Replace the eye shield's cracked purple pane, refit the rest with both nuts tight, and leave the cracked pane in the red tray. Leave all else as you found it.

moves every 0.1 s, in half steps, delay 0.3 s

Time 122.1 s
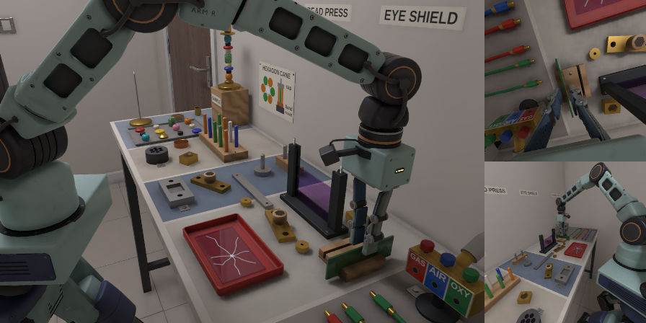C524 R551597383500600500458500591020e470495375

hold
R500500500
hold
hold
R500500500500500500480
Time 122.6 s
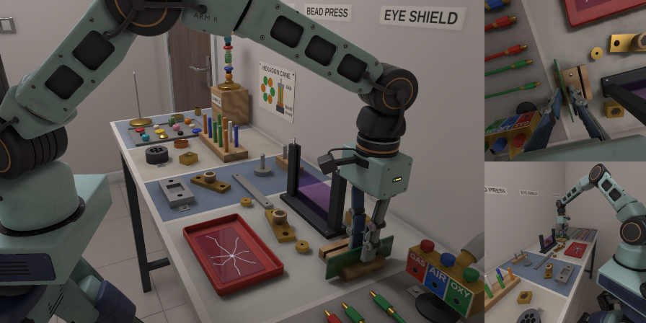C524 R551600383500600500458500591020e471496375

hold
hold
hold
hold
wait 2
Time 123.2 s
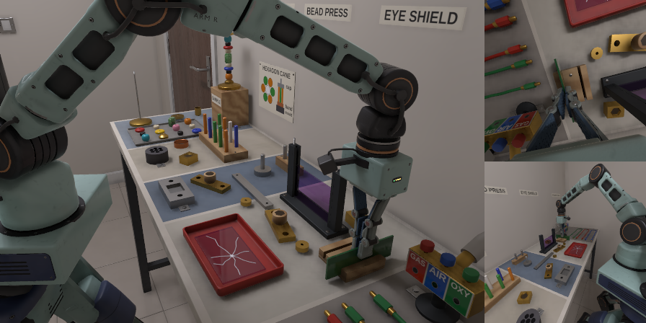C524 R551600383500600500458500591003e471496375

hold
R500494500
R500484500
R500464500
R500442500
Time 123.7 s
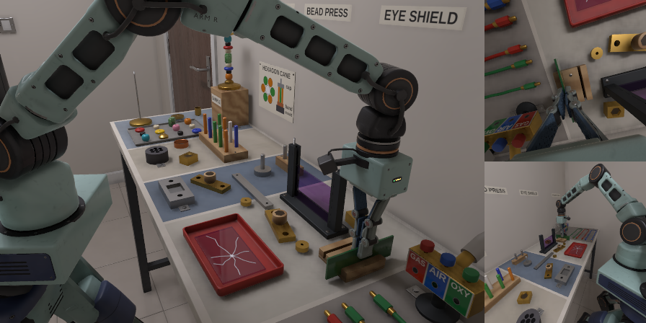C524 R551600383500600500458500591003e471496375

R500418500
R500398500
R501384498e479480504
R500380500
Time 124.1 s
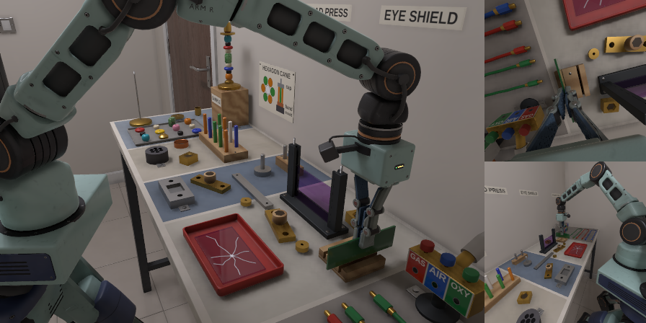C524 R552593383500600500458500591003e469494376

R494392513500514500500
R489408540500538500500
R480438569497564500500
R474476589496584499500
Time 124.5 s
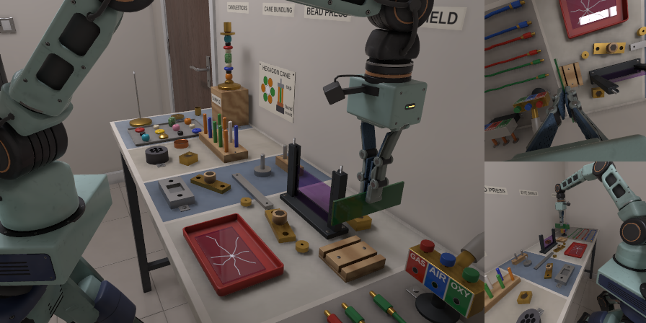C524 R551569382500600500458500591003e464489378

R471502600497596497500
R469510601498600496500
R469510601499600494500
R468510603499600494500
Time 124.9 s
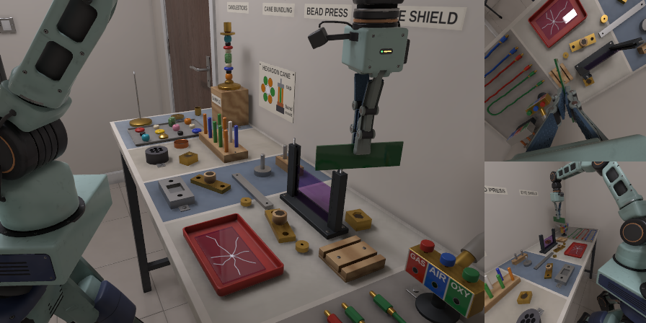C524 R548555396501600498500502600003e460483387

R471508590501590496500
R478508572501572496500
R485510547500548497500
R492514522500524500500
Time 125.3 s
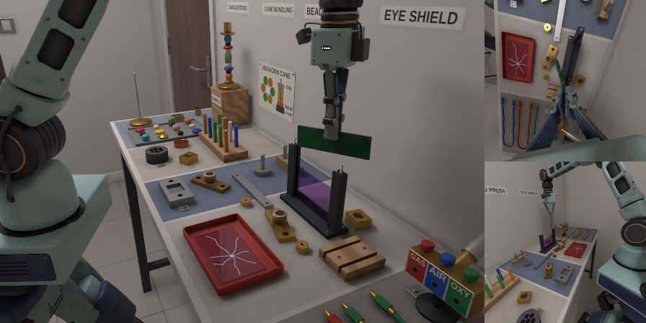C524 R541557418502600495568502573003e455479399

R499512504
R501506498
hold
hold
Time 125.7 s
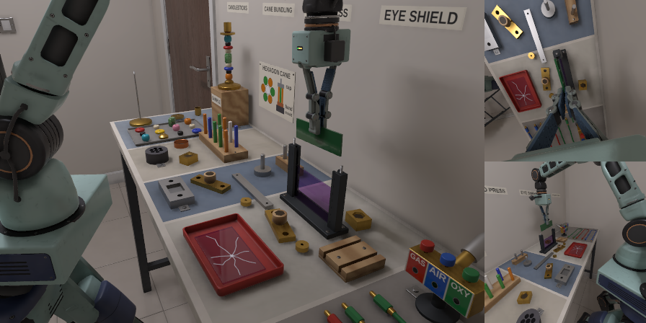C524 R538560429502600494590500543003e454479405

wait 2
R500502500
R500506500e501500493
R500508500
R501510498
